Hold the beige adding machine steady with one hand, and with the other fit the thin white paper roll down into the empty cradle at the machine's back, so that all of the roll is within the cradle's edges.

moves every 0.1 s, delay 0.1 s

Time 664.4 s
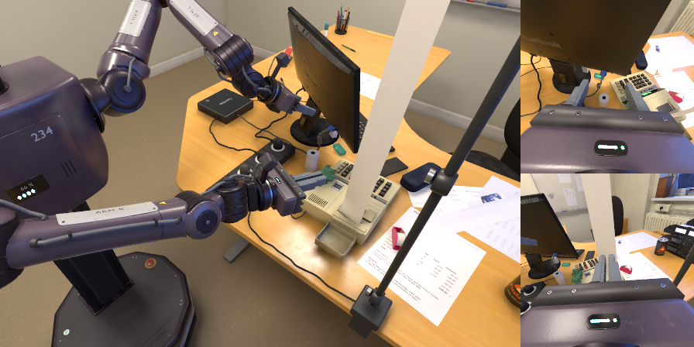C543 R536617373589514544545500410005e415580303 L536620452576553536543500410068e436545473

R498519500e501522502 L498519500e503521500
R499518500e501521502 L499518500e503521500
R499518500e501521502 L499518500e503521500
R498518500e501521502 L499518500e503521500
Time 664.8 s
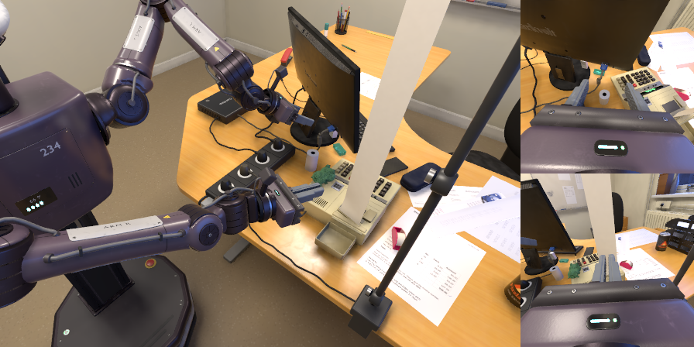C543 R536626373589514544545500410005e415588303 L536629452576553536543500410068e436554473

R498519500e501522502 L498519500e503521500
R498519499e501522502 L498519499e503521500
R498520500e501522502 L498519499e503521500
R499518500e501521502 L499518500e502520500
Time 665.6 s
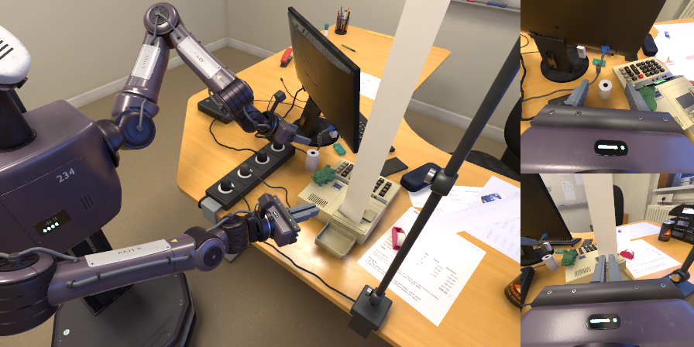C543 R536643374589514544545500410005e415606303 L536646452576553536543500410068e436572473

R499517499e501521501 L499516500e501521500
R498513500e500518501 L499513500e500520500
R498509500e500514501 L498510500e500515499
R498506500e501510502 L498507500e502509499
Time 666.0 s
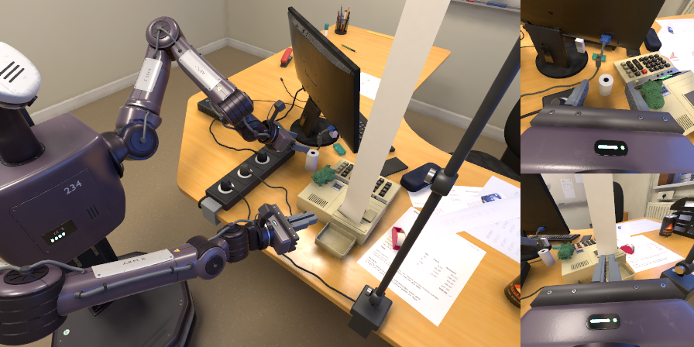C543 R536650373589514544545500410005e415613303 L536653452576553537543500410068e435579473

R499503500 L499504500e503505500
L499501500
hold
hold
R498500500
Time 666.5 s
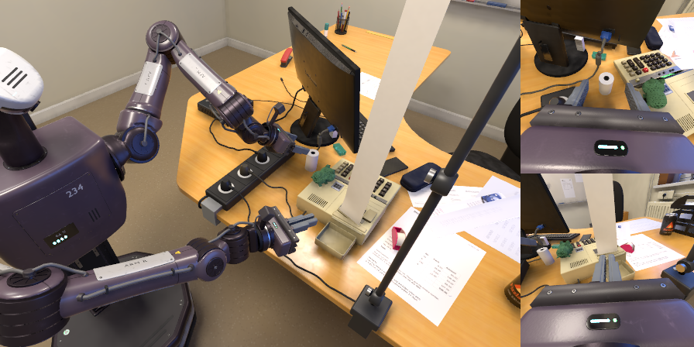C543 R536651373589514544545500410005e415614303 L536654452576553536543500410068e435580473

R498503500e501506502 L499504500e503505500
R498510500e501513502 L499511500e503512500
R499519500e501521502 L499518500e503519500
R499523500e501525502 L499523499e504523500
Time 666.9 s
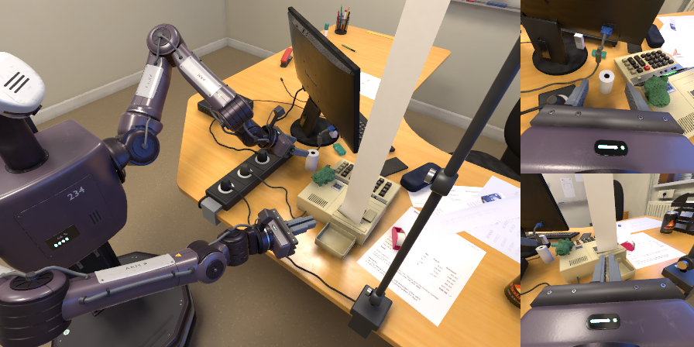C543 R536657373589514544545500410005e415619303 L536660452576553536543500410068e436585473

R499524500e501526502 L499524499e504524500
R498522499e501524502 L498522500e503523501
R498517499e501520501 L498516500e501521501
R499509500e500514501 L499508500e500514500
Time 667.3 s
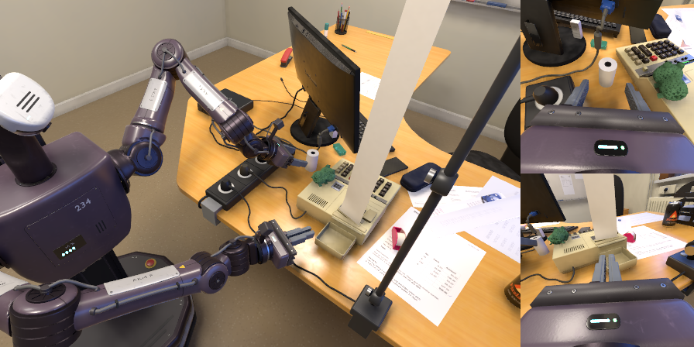C543 R536666373589514544545500410005e415628303 L536669452576553536543500410068e436595473

R499502500
hold
R498499500
hold
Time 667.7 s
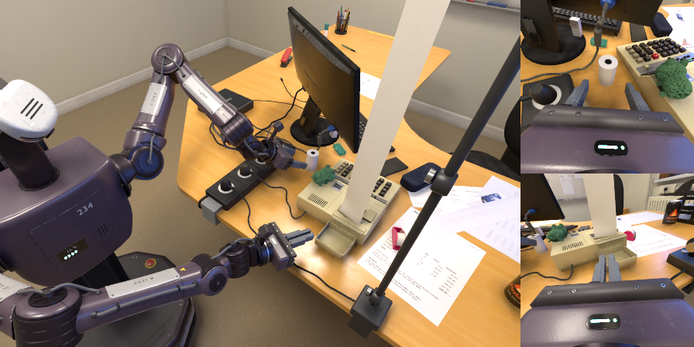C543 R536666373589514544545500410005e415630303 L536669452576553536543500410068e436596473

hold
R500500501 L500501501
R503501502 L503503503500500500497
R507503505e505512509 L510507506
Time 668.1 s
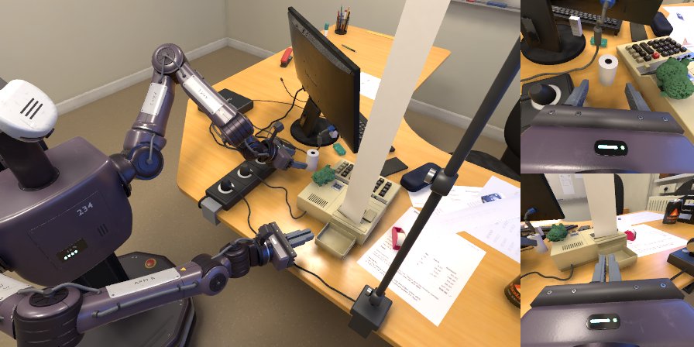C543 R537667374589514544545500410005e415630304 L538671453576554537543500410068e436596473

R511505507e507518513 L516511509
R511507508e506521513 L519514510500500499500
R509508506e506520513 L520514510500500499493
R505507503500500499500 L516511508
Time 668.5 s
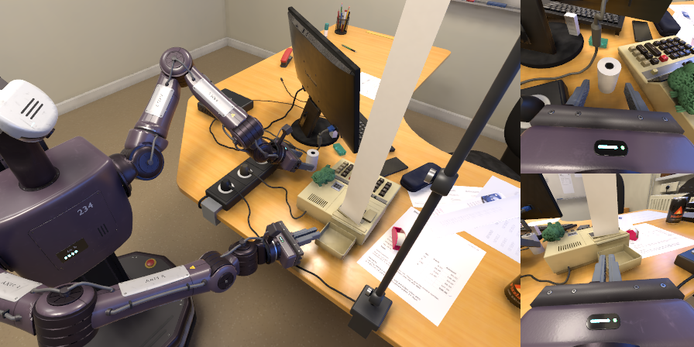C543 R543671377589514544545500410005e418638309 L547677457576553537544500410058e442600473

R501506501 L510507506500501499493
R498505500 L504503503
R498503499 L501499501500500500493
R498502499e501507501
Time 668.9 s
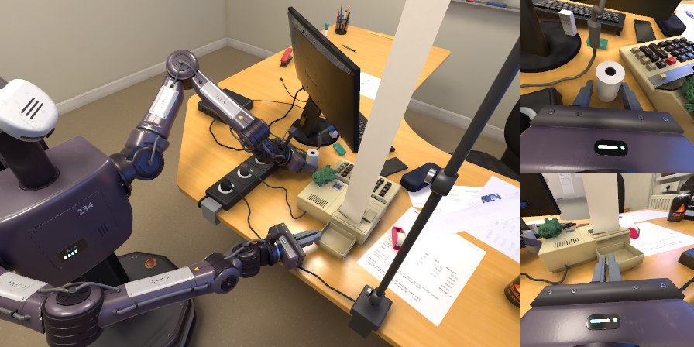C543 R543672377589513544545500411005e418640310 L549679458577553536543500410044e444601473

Re501506501 L499499499500500500493
hold
L499499500500500500493
hold
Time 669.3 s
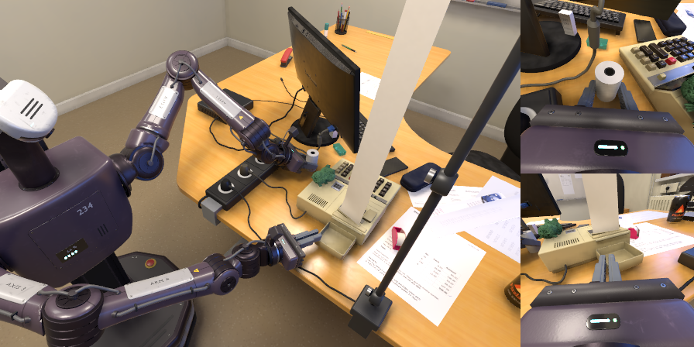C543 R543672377589513544545500411005e418641309 L549679458576553536543500410040e444601473

L499499500500500500493
L499499500500500499504
L500500500
L500500500500500500500
hold
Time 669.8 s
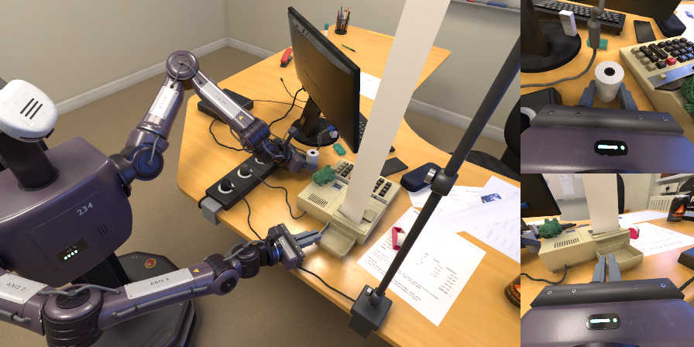C543 R543672377589513544545500411005e418641309 L549679458577553536543500410040e444601473

hold
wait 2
L496492498498498500500
R499503500 L491483496496496500500
L484469493492494500500
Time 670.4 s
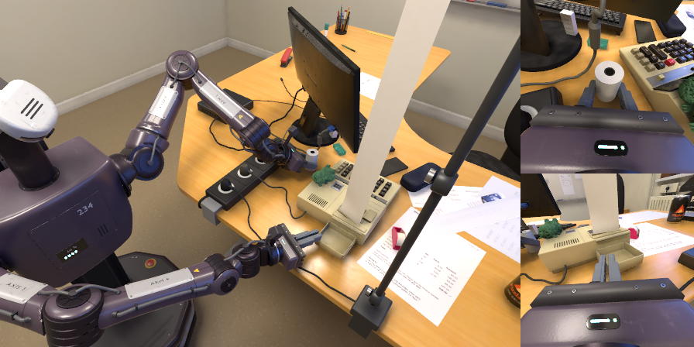C543 R543672377589513544545500411005e418641309 L547676457576554537546497411040e443601474

L479461489489491501500
L479463486488489501500
L482471482487488502500
L485479479486488502500
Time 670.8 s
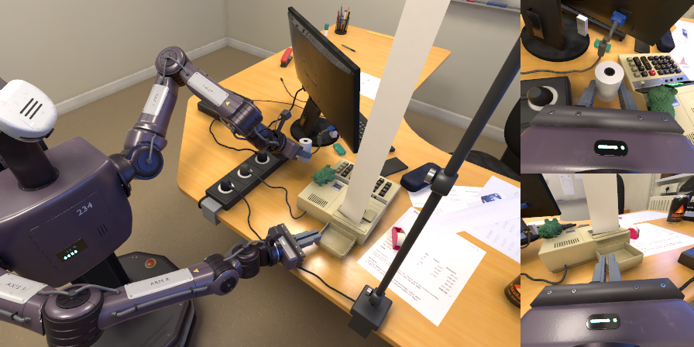C543 R543672377589512544545500411005e418642309 L538660450568563537560481423040e439598474

L486484478486488501500e506489489
L487487477486488501500e504482484
L488490476486488502500e506485485
L489492475485488502500e504485484
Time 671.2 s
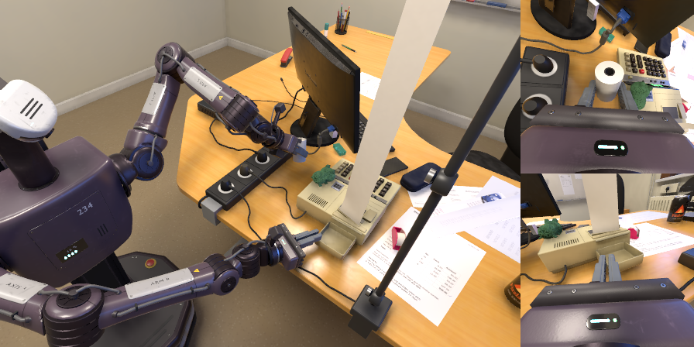C543 R543672377589512544545500411005e418641309 L533655440560573534574467441040e440593468

L490494476486488501500e503487485
L490494475486489501500e506493489
L491495475486489501500e508496492
L492496475486488501500e504491488
